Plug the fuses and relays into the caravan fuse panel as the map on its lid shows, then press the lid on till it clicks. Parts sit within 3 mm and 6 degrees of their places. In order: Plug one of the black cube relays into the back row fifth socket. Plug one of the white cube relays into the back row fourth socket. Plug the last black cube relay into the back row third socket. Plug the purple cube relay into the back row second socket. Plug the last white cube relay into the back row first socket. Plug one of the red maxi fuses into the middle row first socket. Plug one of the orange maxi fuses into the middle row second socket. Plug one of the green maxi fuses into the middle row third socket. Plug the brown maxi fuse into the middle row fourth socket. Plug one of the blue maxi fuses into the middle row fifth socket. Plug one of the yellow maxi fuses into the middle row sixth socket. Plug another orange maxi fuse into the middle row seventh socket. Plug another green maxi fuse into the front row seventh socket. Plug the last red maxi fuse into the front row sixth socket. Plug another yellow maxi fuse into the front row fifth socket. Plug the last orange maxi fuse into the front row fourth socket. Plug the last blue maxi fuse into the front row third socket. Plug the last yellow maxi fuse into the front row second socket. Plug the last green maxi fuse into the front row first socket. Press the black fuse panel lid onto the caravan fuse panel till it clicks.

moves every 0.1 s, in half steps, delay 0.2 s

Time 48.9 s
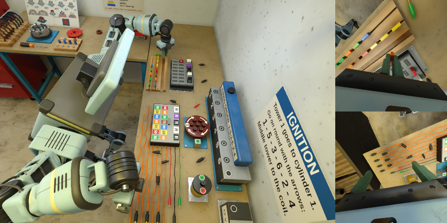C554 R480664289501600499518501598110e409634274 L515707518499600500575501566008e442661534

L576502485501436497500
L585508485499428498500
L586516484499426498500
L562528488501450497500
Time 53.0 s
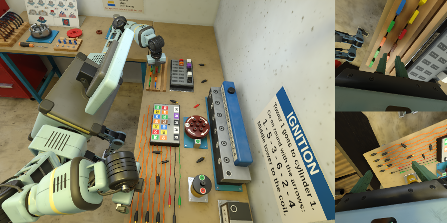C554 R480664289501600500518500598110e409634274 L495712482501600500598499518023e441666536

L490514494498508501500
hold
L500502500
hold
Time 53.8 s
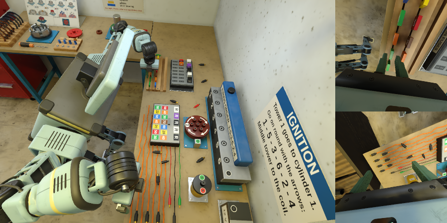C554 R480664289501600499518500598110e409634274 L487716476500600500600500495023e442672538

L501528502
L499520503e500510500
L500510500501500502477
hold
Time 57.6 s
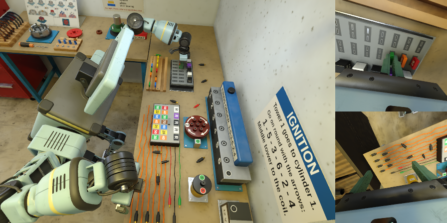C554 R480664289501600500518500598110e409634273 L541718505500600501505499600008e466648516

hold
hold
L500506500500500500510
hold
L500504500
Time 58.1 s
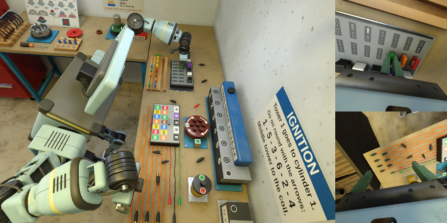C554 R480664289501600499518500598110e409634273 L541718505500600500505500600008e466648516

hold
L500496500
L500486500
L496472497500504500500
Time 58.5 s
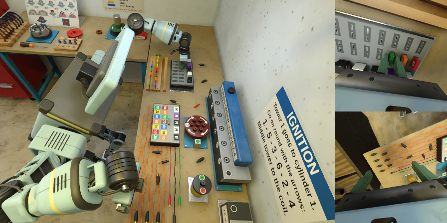C554 R480664289501600499518500598110e409634273 L541718505500600500505500600018e466648517

L477460490500524500500
L452458482500546500500
L431474475498568501500
L419494470501584502504
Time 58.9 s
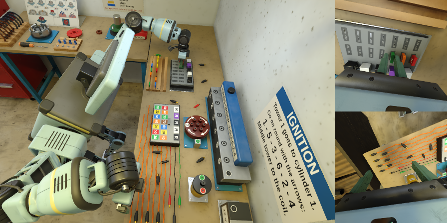C554 R481664289501600499518500598110e409634274 L538712503500600500518500598018e464647517

L413506467501590502500e443530546
L412508465501590502500
L412508465499590503500
L413510464499590503500
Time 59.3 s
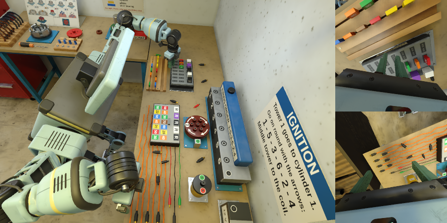C554 R480664289501600500518500598110e409634273 L520710497500600500572500570022e451651527

L418516468501584502500
L430520474500572500500
L451522480499548503500e487550518
L475520491499524503500e490518507
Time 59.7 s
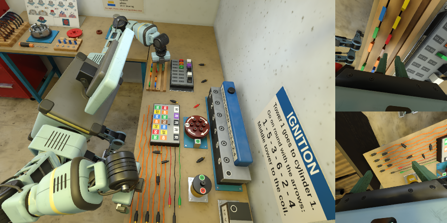C554 R480664289501600500518500598110e409634273 L502712490501600501599499513022e442664536

L490512498501508502500e493504504
L497506499e498500501
hold
L500500500500500500500
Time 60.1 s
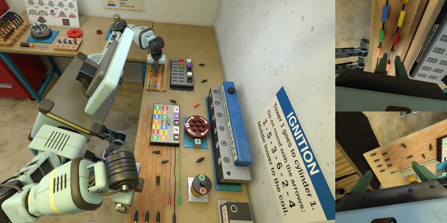C554 R480664289501600499518500598110e409634273 L497716487500600500600500495022e440671538

hold
hold
L502510499
L502520499
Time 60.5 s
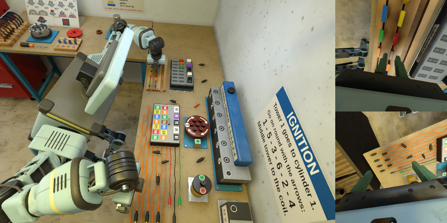C554 R480664289501600499518500598110e409634273 L497716487500600500600500495022e440671538

L502526499
L500528500
L500520500
L500510500500500500478
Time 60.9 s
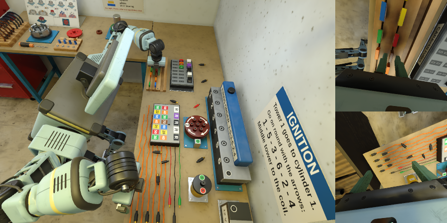C554 R480664289501600499518500598110e409634273 L498720487500600500600500495022e441673538

hold
hold
hold
L500498500
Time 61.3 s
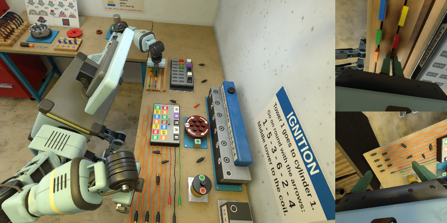C554 R480664289501600499518500598110e409634273 L498722487500600500600500495008e440674539

L500486500
L503468501500498500500e501486497
L513442504500484500500e500446487
L531428507500468500500e503416476
L557444511500442500500
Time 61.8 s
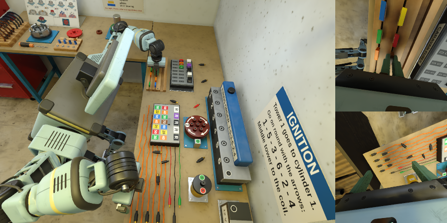C554 R480664289501600499518500598110e409634273 L498719487500600500600500496008e441673538

L580470515500420500500
L589488519499410498500
L589496519499408498500
L587500520499408498500
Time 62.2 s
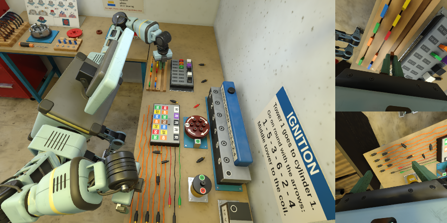C554 R480664289501600499518500598110e409634273 L509708490499600500593501536008e445654531

L587502520499408498500
L587508520499410498500
L582516518502416499500e562482445
L555528514502442499500e544494463
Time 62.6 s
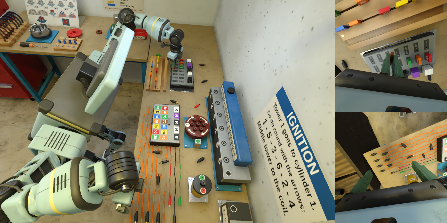C554 R480664289501600499518501598110e409634273 L528707494499600500549501587008e456644520

L527536508501470497500e524506485
L507532505499490498500
L501522502
L500510500
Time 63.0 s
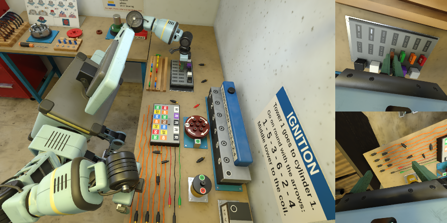C554 R481664289501600499518500598110e409634273 L541713496500600500506500600008e467643512

L500506500500500500500
hold
hold
L500518500
L500530500
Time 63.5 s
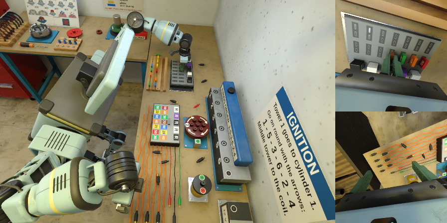C554 R480664289501600499518500598110e409634274 L541715497500600500505500600008e467644512

L500536500
L500540500
L501540502
hold
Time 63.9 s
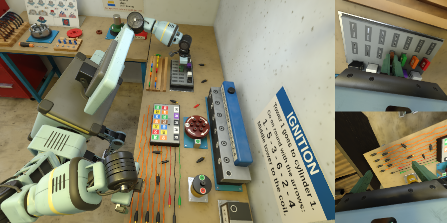C554 R480664289501600500518500598110e409634274 L541718497501600501505499600008e468645513

L501522502
L500510500
L500506500
hold
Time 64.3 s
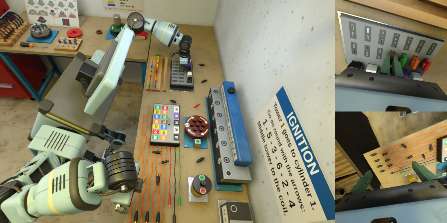C554 R480664289501600500518500598110e409634274 L541718497500600501505499600008e468645513

hold
L500506500500500500510
hold
hold
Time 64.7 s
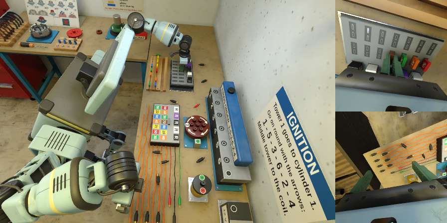C554 R480664289501600499518500598110e409634274 L541718497500600500505500600008e468645513

hold
L500496500
L500484500
L496470497500504500500
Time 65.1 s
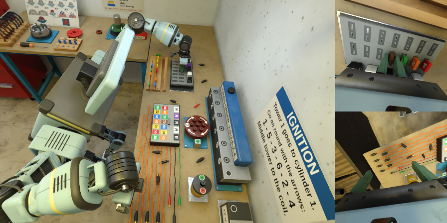C554 R480664289501600499518500598110e409634274 L541718497500600500505500600018e468645513

L476460483500524500500
L451458467500548500500
L428474449500570500500e453490527
L416494438498584501504e453500531
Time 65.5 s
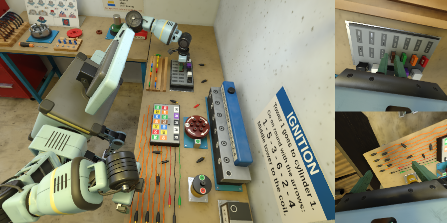C554 R480664289501600499518500598110e409634274 L537712494500600500518500598018e465643514

L409506435500592500500
L407508434501594502500
L408508433501594502500
L409510435499590503500
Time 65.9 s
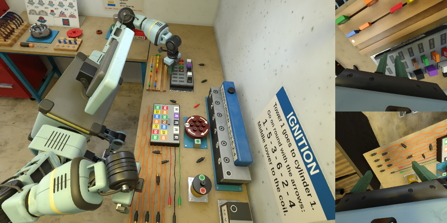C554 R480664289501600499518500598110e409634273 L519710481501600500573499569022e455643520

L418514442499582503500
L431520450498570501500
L456522467498546501500
L477520483501522502500
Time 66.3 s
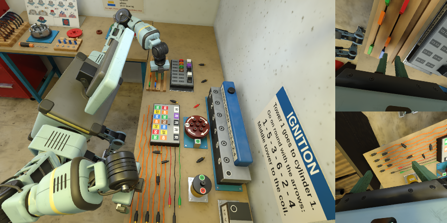C554 R480664289501600499518500598110e409634273 L501712468500600500599500511022e450647525

L492512493501508502500
hold
hold
L500512500
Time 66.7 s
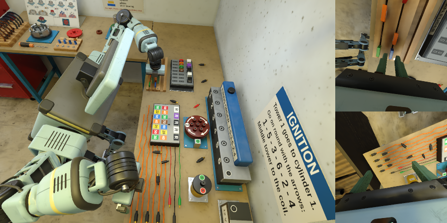C554 R480664289501600499518500598110e409634273 L496716464500600501600500495022e451649526

L500522500
L500528500
L500528500
L500520500
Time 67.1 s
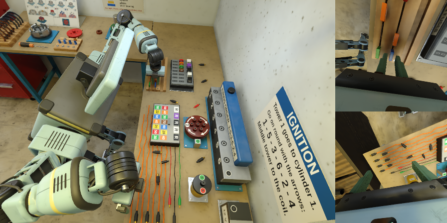C554 R480664289501600499518500598110e409634273 L496719464500600500600500495022e452649526

L500510500499500498478
hold
hold
hold
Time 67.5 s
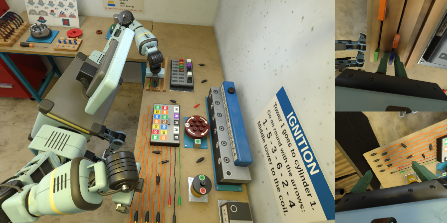C554 R480664289501600499518500598110e409634273 L496723464500600500600500495009e453651526

L500498500
L500484500
L503466501500498500500
L515442508500486500500
L532426517501468502500
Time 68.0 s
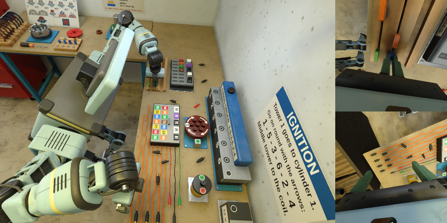C554 R480664289501600499518500598110e409634273 L496721464500600500600500495008e452651526

L557442531499440503500
L580472544500418500500
L589492550500410500500
L591498549502408499500
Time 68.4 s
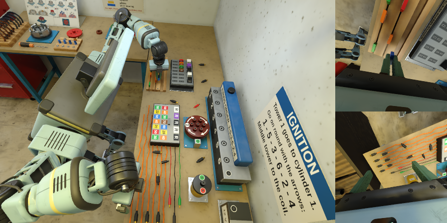C554 R480664289501600499518500598110e409634273 L505708469499600500596501528008e452644523

L591500549502408499500e535474459
L591502549501408497500e540478456
L590508548501410497500
L582516545501418497500e552514475
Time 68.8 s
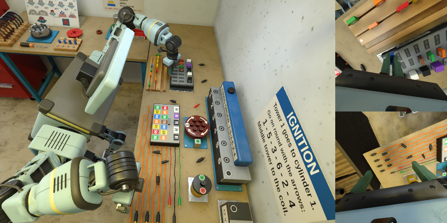C554 R480664289501600499518500598110e409634274 L523707479499600500562501578008e457640517

L554530530500444500500e541526492
L526538516500472500500
L509532504
L503522501
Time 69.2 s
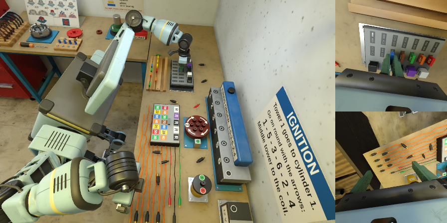C554 R480664289501600499518500598110e409634273 L539711488499600500509500600008e467642511

L500512500499500498500
hold
L498504501500500500500
hold
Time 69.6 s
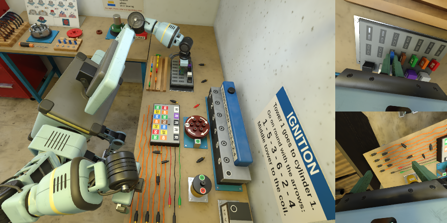C554 R480664289501600499518500598110e409634273 L541715489500600500505500600008e469644511

L500506500
L500516500
L500526500
L500534500
L498540501
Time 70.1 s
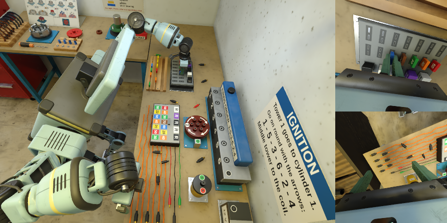C554 R480664289501600499518500598110e409634273 L541716489500600500505500600008e469644511

L498534501
L499532503
L498520501
L498508501
L498506501
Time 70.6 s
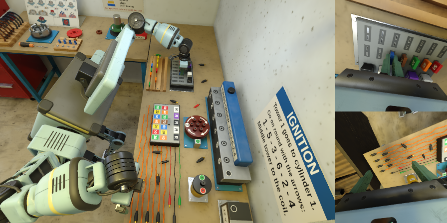C554 R480664289501600500518500598110e409634273 L541718489501600500505500600008e469645511

L500504500
hold
hold
L500504500500500500510
hold
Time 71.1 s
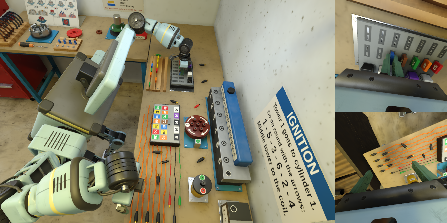C554 R480664289501600499518500598110e409634273 L541718489500600500505500600008e469645511

L498504501
hold
L500498500
L500486500
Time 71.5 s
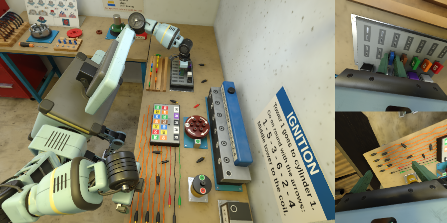C554 R480664289501600499518500598110e409634273 L541718489500600500505500600018e469645512

L496470502500504500500
L477458517500524500500
L456458537500548500500
L436474554501570502500
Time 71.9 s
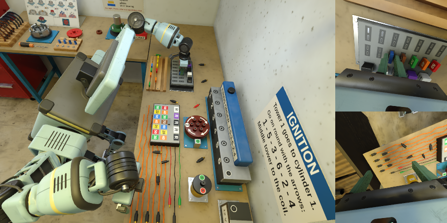C554 R480664289501600499518500598110e409634273 L540715489500600500506500600018e468644512

L422494563501584502504e425544573
L422506563501584502500e424558571
L427508559501578502500
L437506549501566502500e447588555
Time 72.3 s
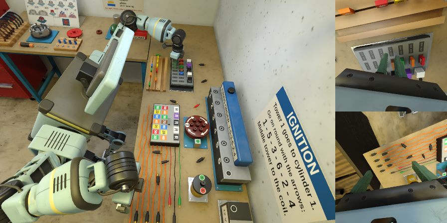C554 R480664289501600500518500598110e409634273 L527709499500600500552500586022e455649525

L453506536501552502500e465586541
L462506531501542502500e473562526
L466504529503538501500e464522514
L465504527503538501500e455486505
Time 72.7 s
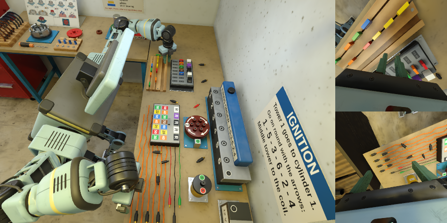C554 R480664289501600500518500598110e409634273 L514711510500600499587500550022e443667537

L455508535500546500500e438458498
L444514545500558500500e424458497
L453518540500550500500
L472522524501530502500
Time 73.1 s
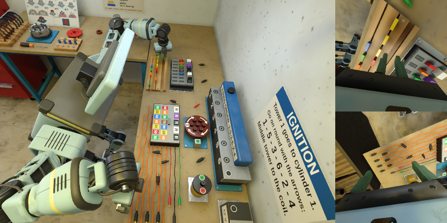C554 R480664289501600500518500598110e409634273 L506712516500600500598500520022e433666538

L489516508501512502500
L496506502
hold
L500500500500500500500
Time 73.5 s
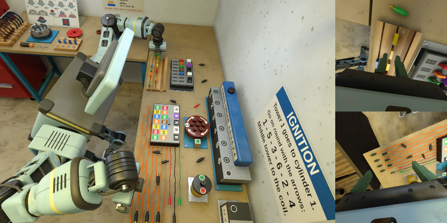C554 R480664289501600499518500598110e409634273 L499716522500600500600500495022e423663538

hold
L502508499
L502518499
L502524499
L500528500
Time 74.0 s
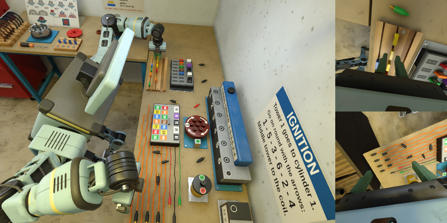C554 R480664289501600499518500598110e409634273 L499716522500600500600500495022e423663538

L500522500
L500512500500500500478
L500504500
L500502500
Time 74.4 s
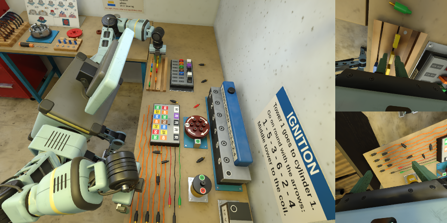C554 R480664289501600499518500598110e409634273 L499722522500600500600500495022e424664538

hold
hold
L500490500
L499474498
L509448491500490500500
